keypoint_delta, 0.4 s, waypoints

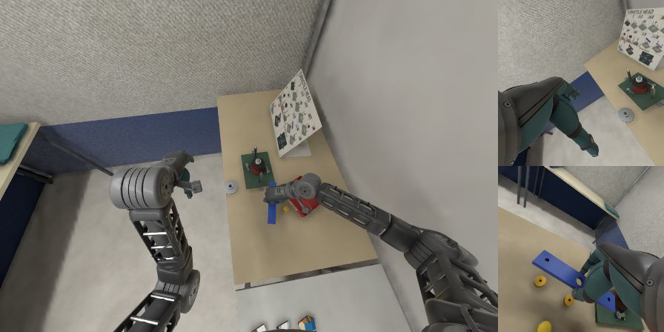R 106 751 200, 0 100 0, -100 0 9, 17, tips 15 24 124, 15 67 126, 7 45 63, -10 43 56. L -182 468 203, 0 100 0, 15 0 -99, 96, tips 15 12 123, 21 -106 124, 4 -106 125, -13 -107 122. Base. Head -9 63. Camera 848, 0 89 46, 100 0 0

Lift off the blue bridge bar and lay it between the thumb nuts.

R507562476485500501514500500t502518495i502482494m500500500r500500500 L501500500499500501499500501 B500500500 E500500
